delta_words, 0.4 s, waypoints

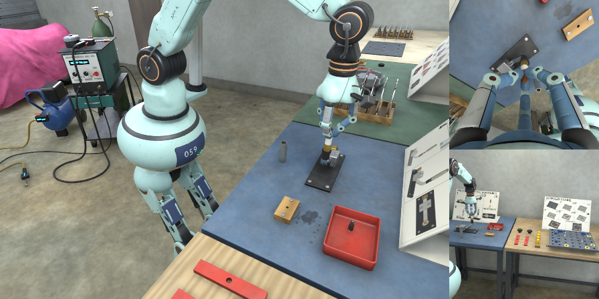R 250 357 604, 0 100 0, -98 0 19, 4, tips 0 -10 146, 10 3 146, -7 7 146. Base. Camera 518, -2 55 83, 100 4 0

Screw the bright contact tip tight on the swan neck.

R left 1 near 1 tipaway 0 open 10t500494500i505503500m494503499 B500500500
